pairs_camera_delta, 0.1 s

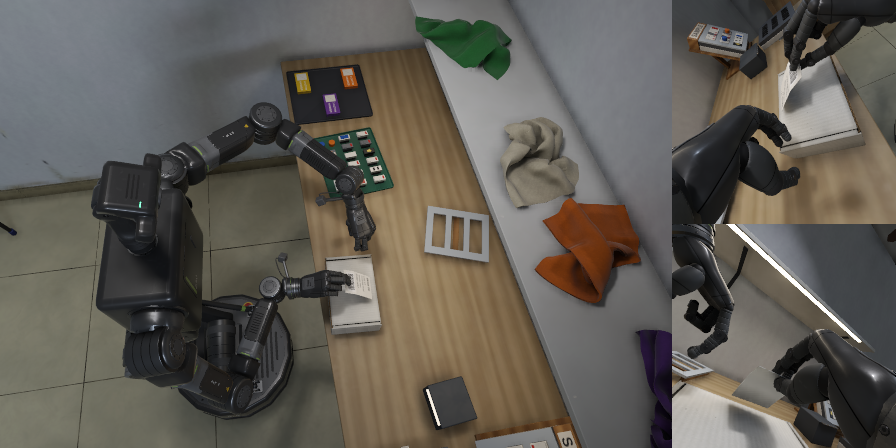R 29 174 1354, 87 14 47, 49 -38 -79, 0, tips 15 41 124, 24 52 126, 6 54 124, -10 43 56, -22 42 51. L 62 52 1444, -4 47 88, -40 -81 42, 37, tips 15 -21 124, 24 -73 125, 6 -73 125, -9 -40 66, -21 -39 59. Base. Camera 2234, 3 -47 -88

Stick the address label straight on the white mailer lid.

R: position x=+0 y=+1 z=+0 thumb thumb_x=+0 thumb_y=+6 thumb_z=-2 index index_x=-1 index_y=-4 index_z=-1 middle middle_x=+0 middle_y=-3 middle_z=-2 ring ring_x=+0 ring_y=+0 ring_z=+0 little little_x=+1 little_y=-1 little_z=+1 | L: position x=+0 y=+0 z=+0 rotation rx=+0.0 ry=-0.2 rz=-0.2 grip=+1 thumb thumb_x=+0 thumb_y=+1 thumb_z=+0 index index_x=+0 index_y=+0 index_z=+0 middle middle_x=+0 middle_y=+0 middle_z=+0 ring ring_x=+0 ring_y=+0 ring_z=+0 little little_x=-1 little_y=+0 little_z=-1 | base forward=+0 left=+0 turn_left=+0.0
